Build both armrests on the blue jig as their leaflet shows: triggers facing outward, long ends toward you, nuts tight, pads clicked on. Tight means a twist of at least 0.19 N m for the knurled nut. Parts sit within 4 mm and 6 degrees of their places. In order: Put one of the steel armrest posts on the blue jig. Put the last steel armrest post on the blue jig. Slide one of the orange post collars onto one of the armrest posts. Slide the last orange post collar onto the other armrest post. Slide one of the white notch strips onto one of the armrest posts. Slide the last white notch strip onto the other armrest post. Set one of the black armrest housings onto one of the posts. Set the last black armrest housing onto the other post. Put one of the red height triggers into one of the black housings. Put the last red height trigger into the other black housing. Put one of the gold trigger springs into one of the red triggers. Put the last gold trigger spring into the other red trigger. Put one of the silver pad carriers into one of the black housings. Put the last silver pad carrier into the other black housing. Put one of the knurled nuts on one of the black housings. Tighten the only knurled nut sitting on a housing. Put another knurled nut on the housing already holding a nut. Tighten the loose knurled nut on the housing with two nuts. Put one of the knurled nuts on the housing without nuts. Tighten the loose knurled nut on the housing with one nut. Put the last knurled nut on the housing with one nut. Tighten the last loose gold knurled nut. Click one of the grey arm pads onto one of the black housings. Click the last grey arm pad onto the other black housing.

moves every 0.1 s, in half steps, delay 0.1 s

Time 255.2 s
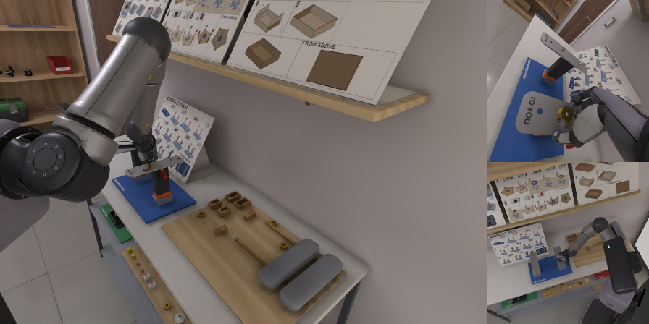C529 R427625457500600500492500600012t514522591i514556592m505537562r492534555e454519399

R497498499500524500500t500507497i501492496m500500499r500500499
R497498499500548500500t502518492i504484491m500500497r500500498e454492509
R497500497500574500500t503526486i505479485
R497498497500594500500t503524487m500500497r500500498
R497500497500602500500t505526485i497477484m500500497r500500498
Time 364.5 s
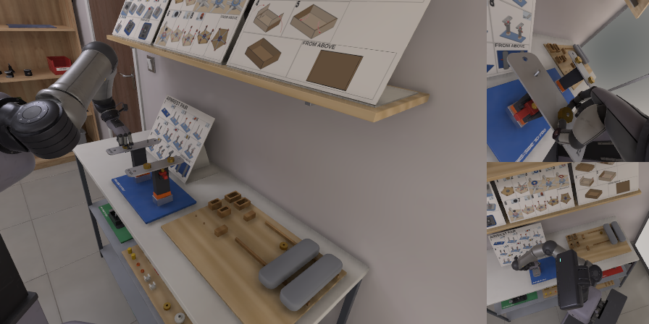C529 R396625493500600500590500457014t515520591i514557592m506538553r492536547e404535453

R499498498499350498500t499495500i500504500
R499498498499344498500t499497500i499504500m500500501r500499501e514430460
R497498499499342498500t500499500m500499504r500499504
R497498499500342500500t500501500m500498506r500499504
R497498497500342500500m500499506r500499505
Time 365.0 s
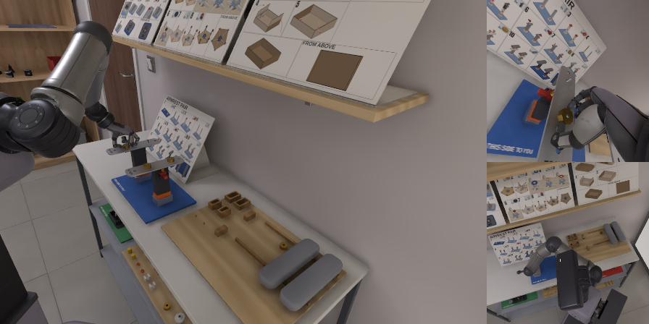C529 R397625494500600501587499549019t514517591i514561592m506537557r492535550e407523445

R497498497498344501500m500500505r500499504
R496498495497342499500r500499504
R496500495499344498500m500500502r500500502
R497500497500342500500
R499500498500342500500
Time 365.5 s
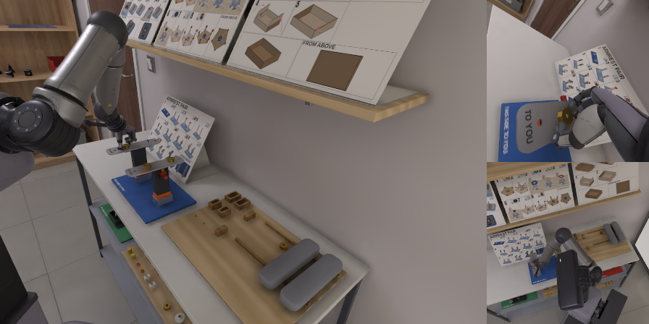C529 R396624494500600500498500600018t514518591i514561592m506537562r492534555e424519437

R502500499500342500500
R504500499502344499500
R504500501502344499500e558566508
R506500500502344499500
R504498501500344500500
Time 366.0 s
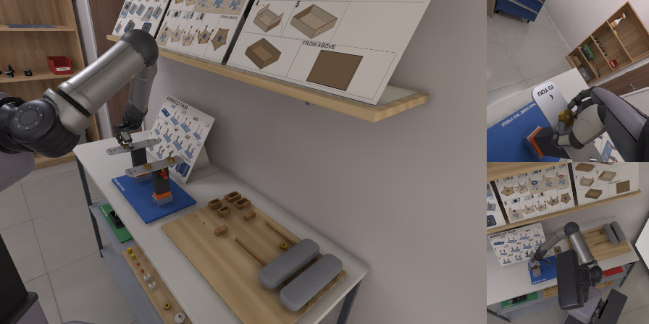C529 R395625493500600500411500545018t514518591i514561592m506537562r492534555e439530436

R502498499500344500500
R502498499498352501500
R499498498498392501500
R499498496498438501500
R499498496
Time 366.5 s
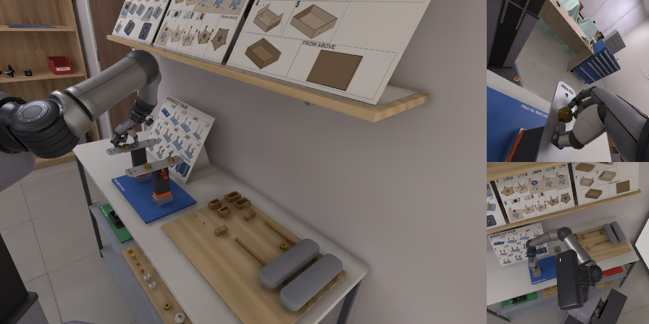C529 R396625494500600500408500461018t514518591i514561592m506537562r492534555e434541446

hold
hold
hold
R497498499500502500500t501504500i501495500
R497498499500506500500t501505500
R497498499500510500500i501494500
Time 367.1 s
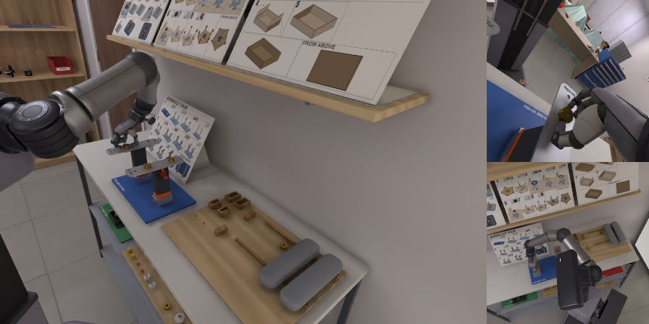C529 R396625494500600500409500458014t514521591i514558592m506537562r492534555e433541446

R497498499500512500500i500494500
R497498499500516500500t499498499i500498499
R499500498500526500500t500502498i501496497m500500499r500500499
R499500498500562500500t500506497i501494496m500500497r500500497
R500498500502604499500t501507498i501493497e533452453
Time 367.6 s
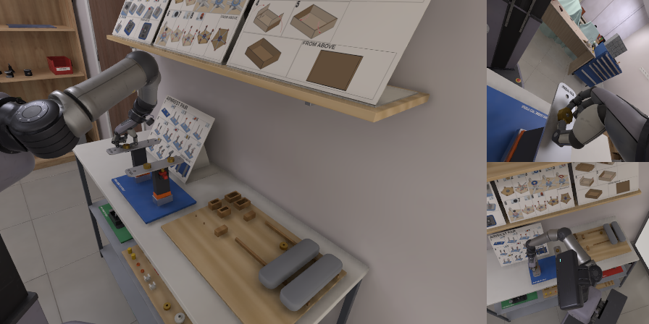C529 R396625494500600500403500474011t514522590i515555591m506537561r492534554e436540444

R499498498500636500500t501508498i501492497m500500497
R501496497500650500500m500500497r500500498
R501498497500656500500r500500498
R501498497500658500500m500500497r500500498
R501498496500658500500
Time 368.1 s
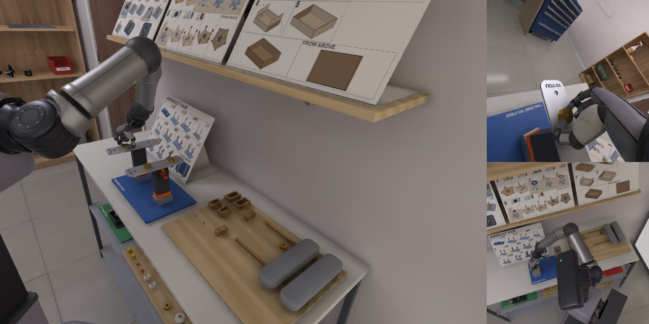C529 R396625494500600500418500557011t514522591i514555592m506537557r492534551e437527435

R503498495500660500500m500500498r500500498e422444507
R504498494502660499500
R504498494501658497500m500501498r500501498
R504498492501658496500
R502498493501658496500e370494534
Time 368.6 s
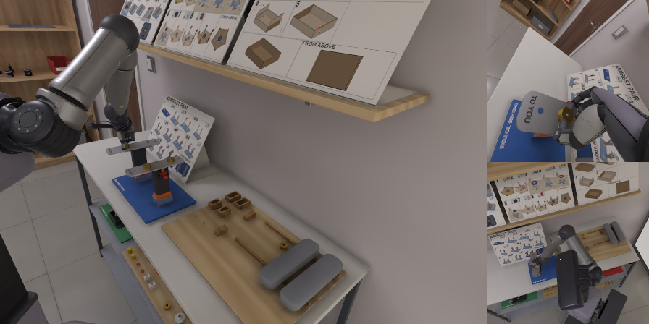C529 R396625494499600500511500599011t514522591i514555592m506537554r492534548e418518439

R500500494501658497500
R496500493500658500500r500501499
R493502492498658501500
R491502492498658501500
R491502492498658501500
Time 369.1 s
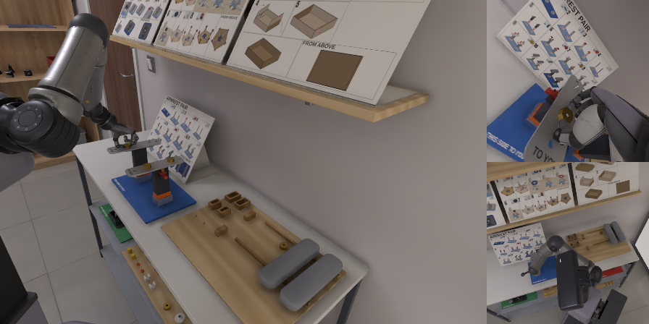C529 R397624494500600501593499537011t514523591i514555592m506538553r492536547e403524446

R490502495498658501500
R491502497499658503500
R491500497499650503500
R493500498498610501500e505550522
R495498497498564501500
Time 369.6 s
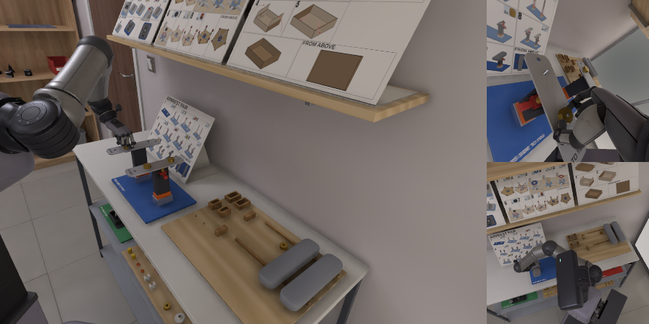C529 R396625493500600500578500437011t514522591i515554592m506538553r492536547e403537454

R496498499
hold
hold
hold
R499498496502484499500t502506498i501494498
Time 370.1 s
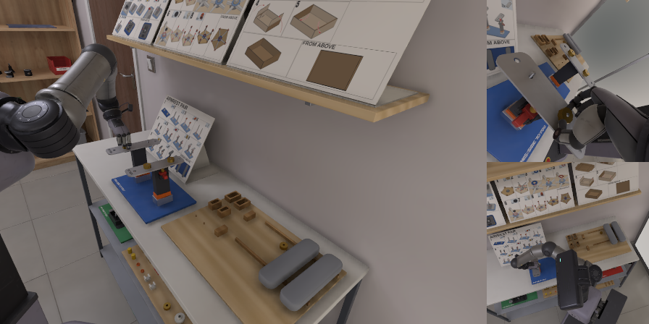C529 R396625493500600499564500423011t514522591i514555592m506538553r492536547e403539454

R499498496502464499500t500502499i500498499
R499498496502424499500t500499500i500501500
R499498498500388500500t499498500i500502500
R499498498500364500500t499496500i500503500
R499498498500352500500t499495500i500504500e500430462
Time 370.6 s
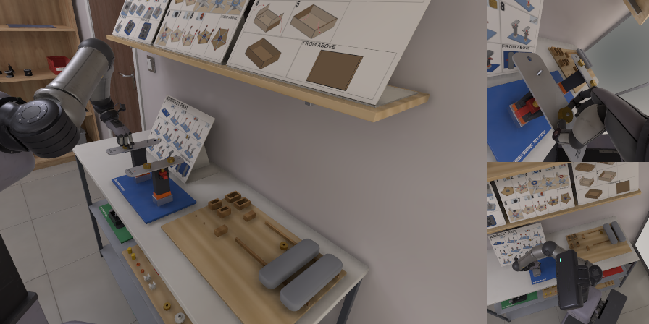C529 R396625493500600500590500457014t514521591i514557592m506538553r492536547e402532451

R499498498500346500500t499497500
R499498498499344498500t500499500m500499504r500499504
R499498498499344498500m500500505r500498505
R497498499499346498500m500500505r500498506
R497498497497346499500m500500505r500499505
